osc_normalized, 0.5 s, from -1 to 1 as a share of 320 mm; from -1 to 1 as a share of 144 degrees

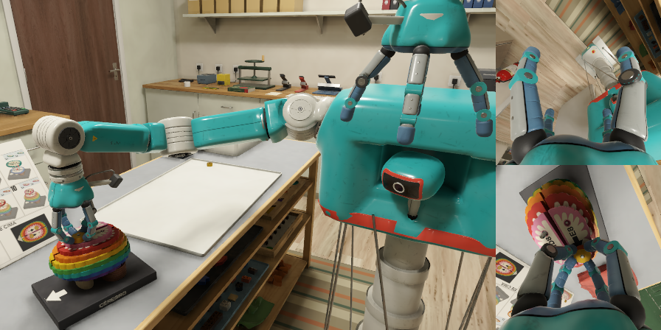R 446 -610 156, -1 0 -100, 100 6 -1, 19, tips 0 -12 122, 20 0 122, 0 20 123, -12 0 121. L 417 -19 458, 0 0 -100, 0 -100 0, 126, tips 0 73 123, 73 0 123, 0 -73 123, -73 0 123. Base. Camera 865 -6 550, -84 -42 -35, -45 89 1

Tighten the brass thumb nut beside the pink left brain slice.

[0.000, 0.000, 0.000, 0.000, 0.000, 0.000, 0.44, 0.000, -0.050, 0.008, 0.040, 0.000, 0.010, 0.000, 0.028, 0.008, -0.050, 0.000, 0.012, 0.001, 0.000, 0.000, 0.000, 0.000, 0.000, -1.00, 0.000, 0.000, 0.000, 0.000, 0.000, 0.000, 0.000, 0.000, 0.000, 0.000, 0.000, 0.000, 0.000, 0.000, 0.000]
